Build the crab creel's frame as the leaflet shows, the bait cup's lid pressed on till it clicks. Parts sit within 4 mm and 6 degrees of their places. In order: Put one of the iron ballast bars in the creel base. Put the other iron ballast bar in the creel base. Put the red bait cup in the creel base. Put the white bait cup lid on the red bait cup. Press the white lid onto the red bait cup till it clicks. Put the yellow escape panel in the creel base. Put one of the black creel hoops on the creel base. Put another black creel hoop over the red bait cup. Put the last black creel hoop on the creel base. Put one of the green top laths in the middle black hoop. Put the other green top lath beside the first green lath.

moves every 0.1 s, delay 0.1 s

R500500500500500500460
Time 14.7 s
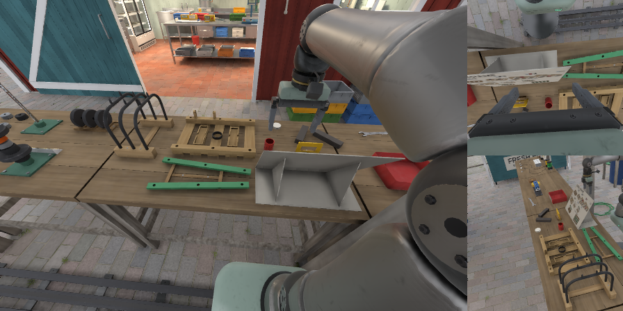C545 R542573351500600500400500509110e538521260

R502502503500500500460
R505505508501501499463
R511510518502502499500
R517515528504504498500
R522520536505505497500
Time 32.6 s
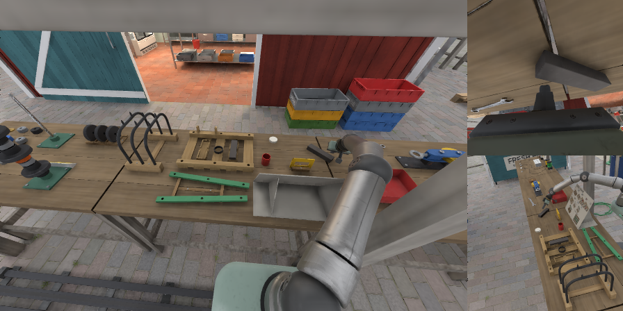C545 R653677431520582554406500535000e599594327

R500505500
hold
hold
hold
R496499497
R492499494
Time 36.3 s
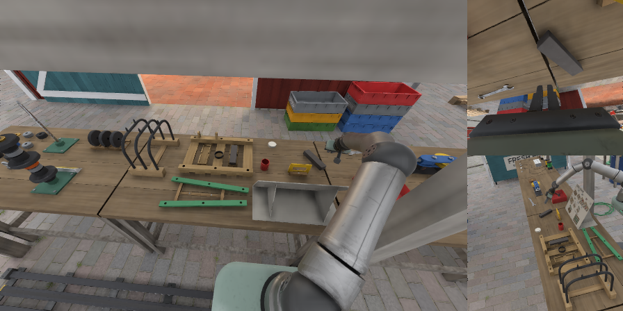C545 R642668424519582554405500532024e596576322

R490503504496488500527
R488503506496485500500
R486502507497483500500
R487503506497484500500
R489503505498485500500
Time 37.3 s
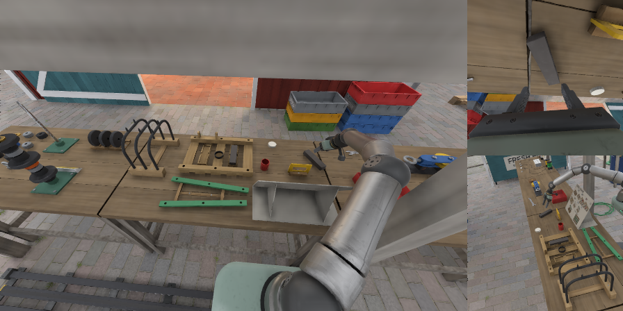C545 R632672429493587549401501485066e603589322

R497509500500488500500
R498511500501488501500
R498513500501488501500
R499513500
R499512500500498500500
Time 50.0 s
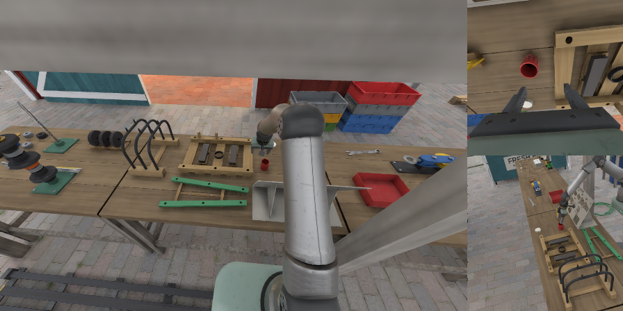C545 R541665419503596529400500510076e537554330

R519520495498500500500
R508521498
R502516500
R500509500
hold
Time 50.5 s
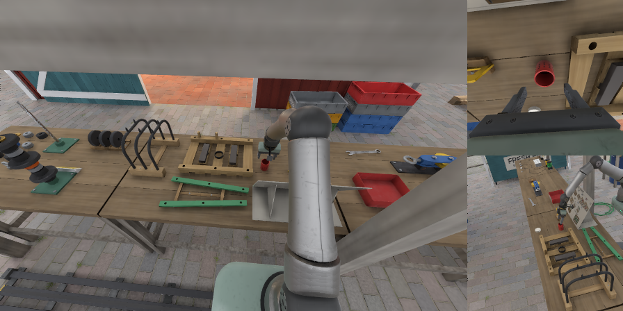C545 R548674417503596527400501510076e543558332

hold
hold
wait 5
R500505500499500500500
R500512500
R500522501499500501500
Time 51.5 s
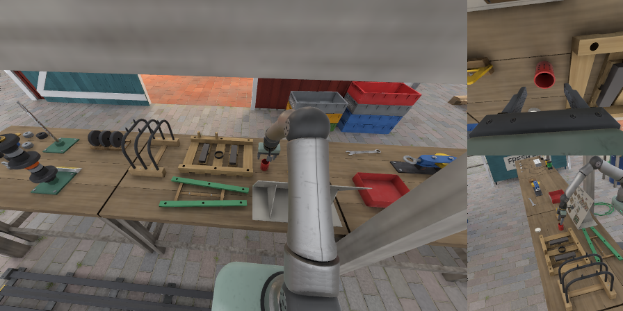C545 R548675417503596526400501510076e543559333

R500528500
R500524500
R500515500
R500507500
hold
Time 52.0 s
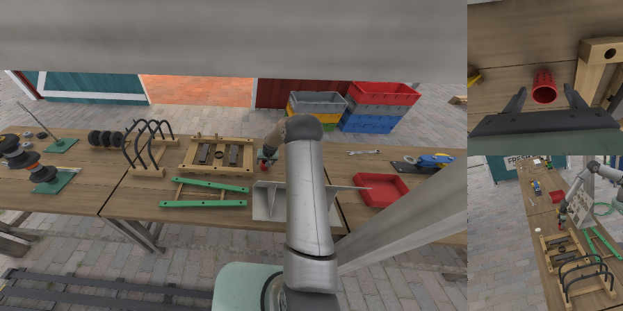C545 R548686417502597525400500510076e544566338

hold
R500500499500500500469
hold
hold
hold
hold
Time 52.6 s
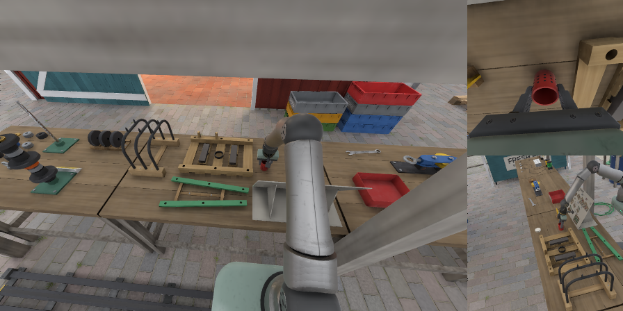C545 R548686417502597525400500510049e544566338

hold
R500494501
R499486501
R492476502
R483471505e493487491
R470476510
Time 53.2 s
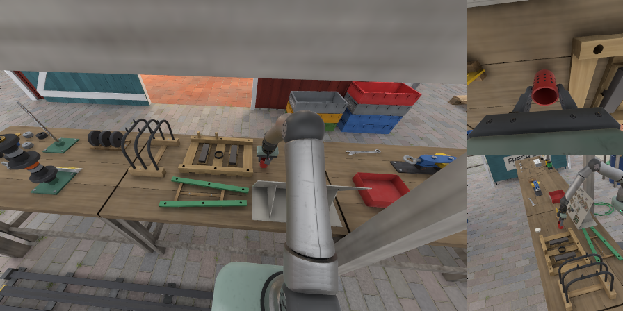C545 R545679418502597526400500510049e543563336

R459485514
R451491517
R450494517
R450495517
R450494517
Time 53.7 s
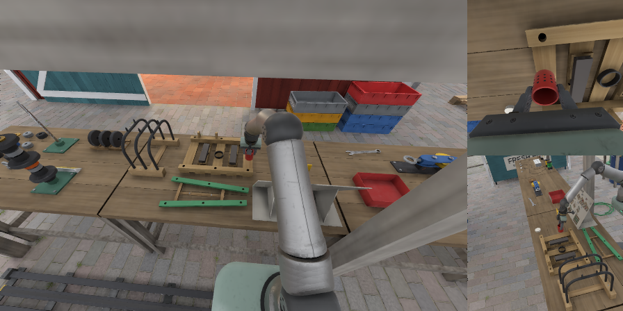C545 R521672426502597525400500510049e530564336

R450494516
R451494516
R450494517
R451495517
R453496516
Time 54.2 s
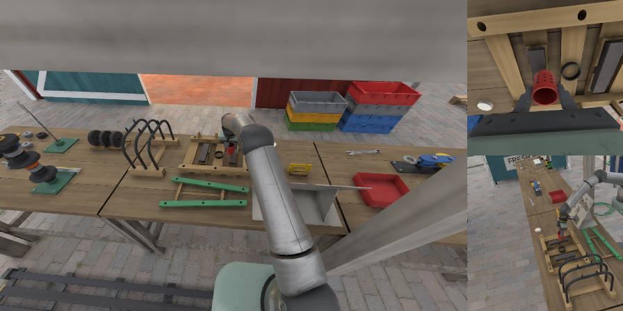C545 R494668436503597525400500510049e515575340

R458499514
R471510510
R483520507
R493521504
R498516501
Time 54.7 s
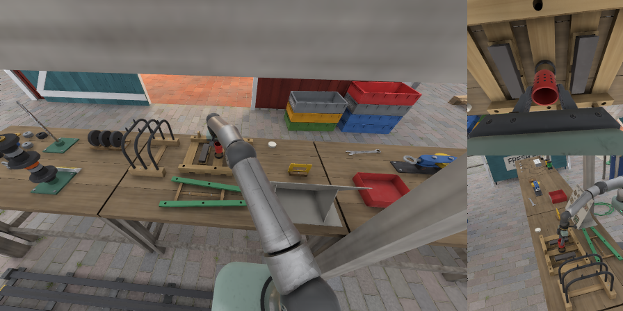C545 R477673442503597525400500510049e505594344

R500508500
hold
hold
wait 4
R500502499499500500500
R500505499
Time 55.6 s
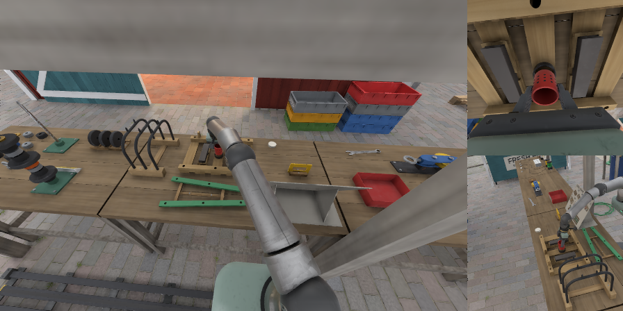C545 R477676442502597525400500510049e505597344

R500506499499500500500
R500505500
R500505500
R501506500
R501508500
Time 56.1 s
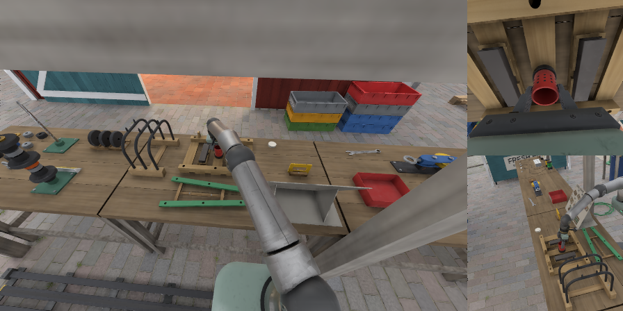C545 R477679441502597524400500510049e505599345

R500510500
R500508500
R500505500
R500502500
hold
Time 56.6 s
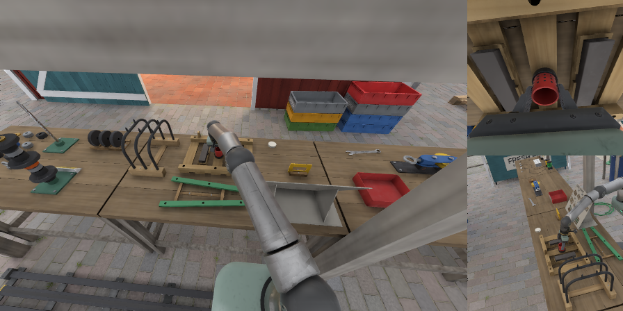C545 R477683441502597524400500510049e505602345

hold
R500501500500500500519
hold
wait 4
R500493500
R500485500
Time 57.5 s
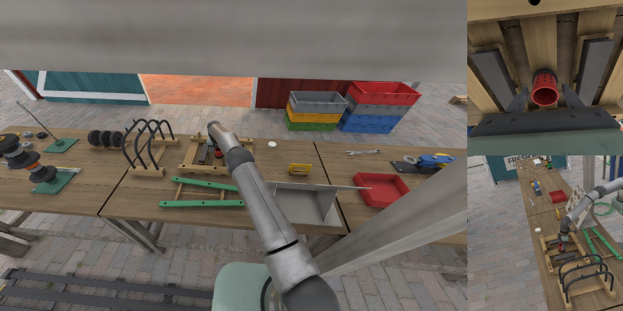C545 R477684441502597524400500510068e505602345

R501474500501500500500
R504469501502500500514
R515474505504500500500
R528487510505500499500
R541497514506500499500
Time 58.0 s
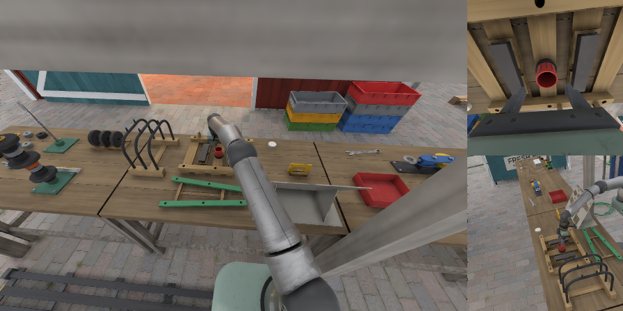C545 R480671442502596528400500510082e507591344

R548501516508500499500
R553502517509500499500
R553503517509500499500
R553503517509500499500
R552502517509500499500
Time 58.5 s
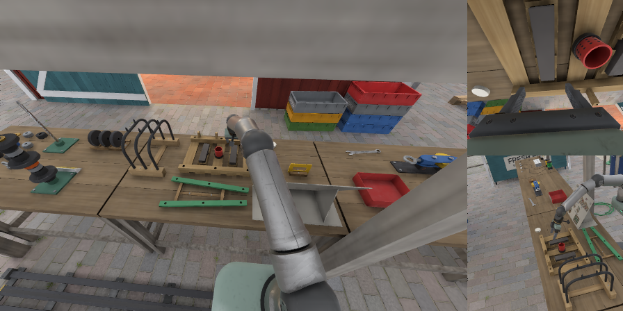C545 R506671451504591542400500510082e518583344

R552502517509500500500
R553502517509500500500
R553502517509500499500
R552502517509500499500
R552503517509500499500
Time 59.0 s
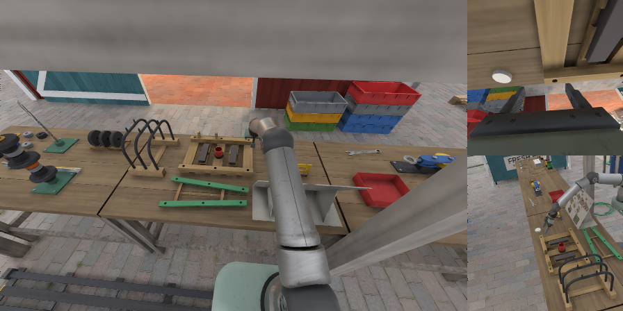C545 R536672460506582556400500510082e534583346

R552502517509500499500
R551502516508500499500
R547505515508500500500
R534514511507500500500
R520522507506500499500
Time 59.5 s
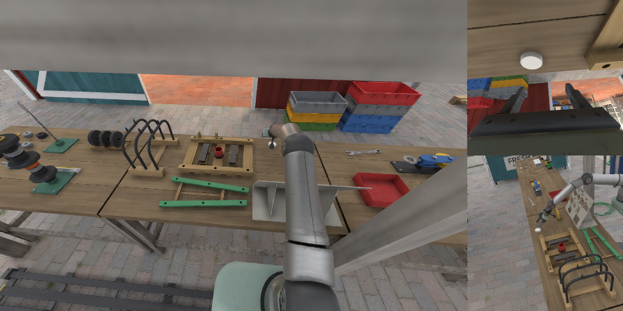C545 R564674469507572569400500510082e553591348

R508522503
R503517501
R501509500
hold
hold
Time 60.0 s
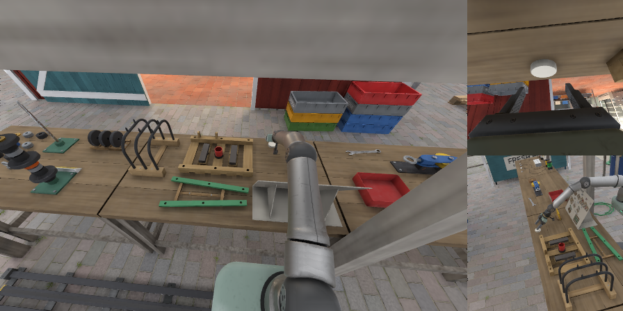C545 R570683471507568573400500509082e557600349

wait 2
R500504500
R500509499
R500517499501500500500
R500520500
R500517500
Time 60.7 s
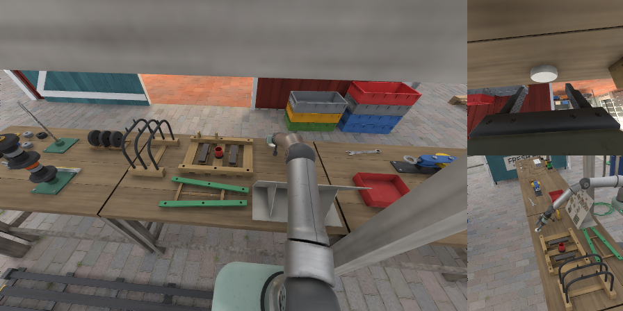C545 R570688470507568573400500510082e557602350

R500511500
R500505500
hold
hold
R500500500500500501460
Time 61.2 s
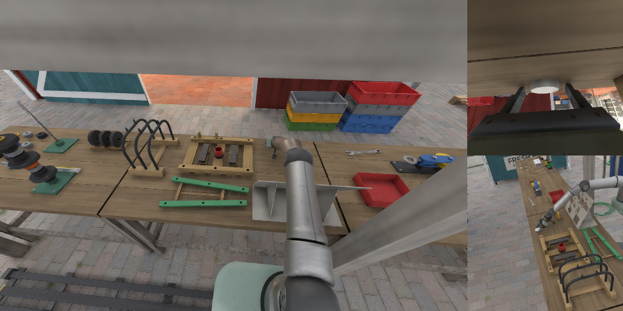C545 R570693470507568573400500510082e557607350

R500500500500500501460
R500500500500500500460
R500500500500500500460
R500500500500500500490
R500500500500500500490
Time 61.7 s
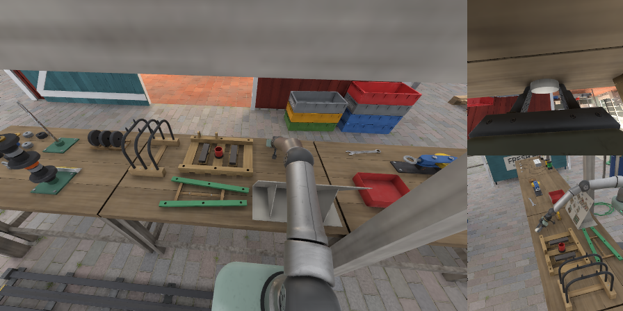C545 R570693470507568573400500510056e557607350

R500500500500500500490
R500500500
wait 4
R500493500
R499486500
R493476497
R483470495
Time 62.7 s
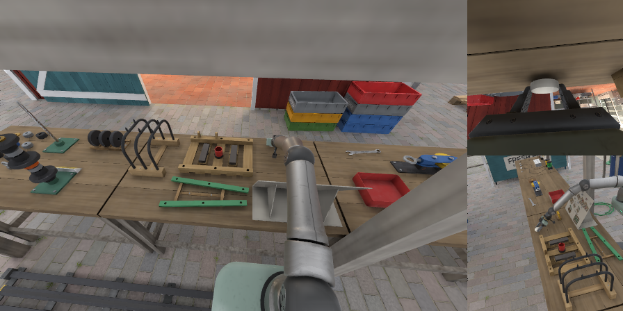C545 R569690470507568573400500510056e557604350

R470473491
R458482487
R452487485
R451489485
R451490485
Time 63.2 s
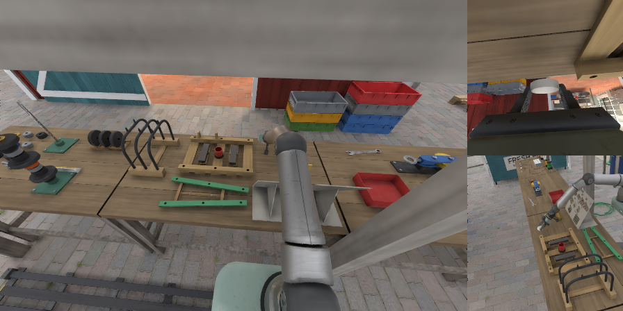C545 R551678465507568573400499510056e542586348

R450490485
R450490484
R450490485
R451490485
R451490485
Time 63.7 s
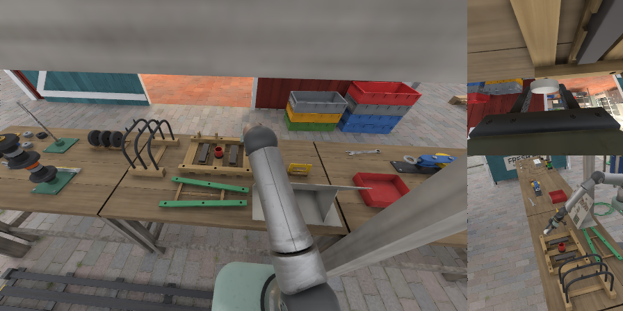C545 R524672457507568573400499510056e516578341

R451490484
R450490485
R450490485
R451491485
R455492485
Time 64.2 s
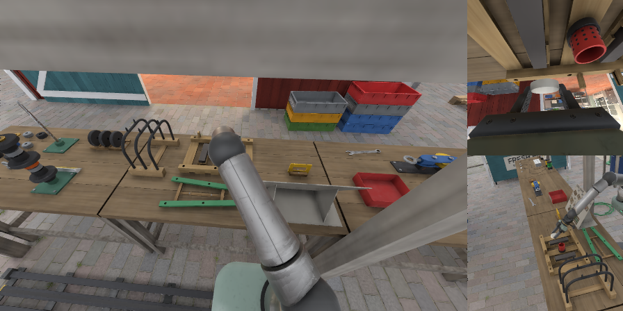C545 R496666448507568573400499510056e493576330

R460496487
R471508492
R483519496
R493521498
R498516499
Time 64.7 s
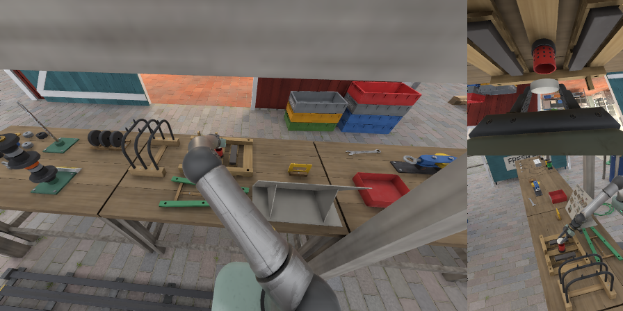C545 R477668443507568573400500510056e479581323

R500508500
hold
hold
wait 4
R501503500
R501506499
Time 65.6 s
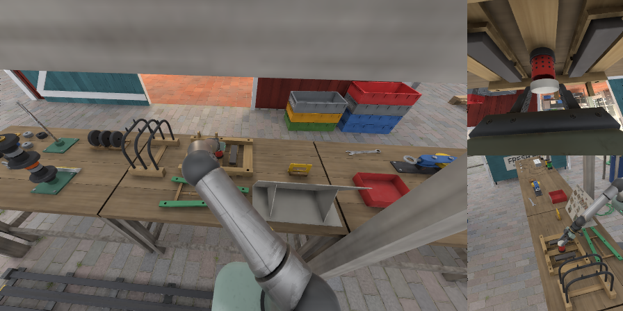C545 R477672443507568573400500510056e478584323

R501507499
R500505500
R500505500
R500506500
R500506500
